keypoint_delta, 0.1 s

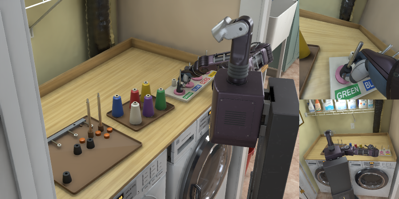R 148 1002 1772, -36 93 -11, -31 -1 95, 13, tips 12 21 104, 13 55 106, 6 38 53, -9 36 47, -18 35 43. Base. Camera 1054, 0 52 85, 100 0 0

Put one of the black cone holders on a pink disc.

R500500500496501512504501488t501511497i501488496m500500501r500500500l500500500 B500500500
